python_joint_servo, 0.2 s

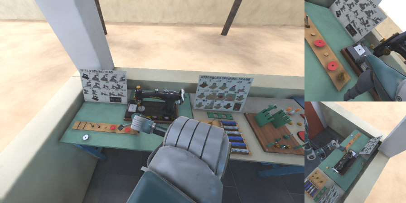R joints -17 28 -3 114 -5 -71 57, 394 -315 88, 0 0 -100, 78 -63 0, 96, tips 15 -12 123, 23 106 124, 7 106 126, -10 40 70, -22 39 62. Torso joints 840. Base. Head -57 50. Camera 93 -69 797, 35 -53 -77, -84 -55 0
arm.servo_j([-0.301, 0.480, -0.049, 1.987, -0.093, -1.241, 0.987])
arm.gripper.move(0.096)
arm.move_thumb(0.015, -0.012, 0.123)
arm.move_index(0.023, 0.106, 0.124)
arm.move_middle(0.007, 0.106, 0.126)
arm.move_ring(-0.010, 0.040, 0.070)
arm.move_little(-0.022, 0.039, 0.062)
torso.move(0.840)
base.move(0.000, 0.000, 0.000)
head.move(-0.990, 0.875)

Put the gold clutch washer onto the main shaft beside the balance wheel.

arm.servo_j([-0.288, 0.465, -0.065, 1.962, -0.111, -1.229, 0.991])
arm.gripper.move(0.091)
arm.move_thumb(0.015, -0.004, 0.124)
arm.move_index(0.023, 0.098, 0.125)
arm.move_middle(0.007, 0.097, 0.126)
arm.move_ring(-0.010, 0.040, 0.066)
arm.move_little(-0.021, 0.039, 0.060)
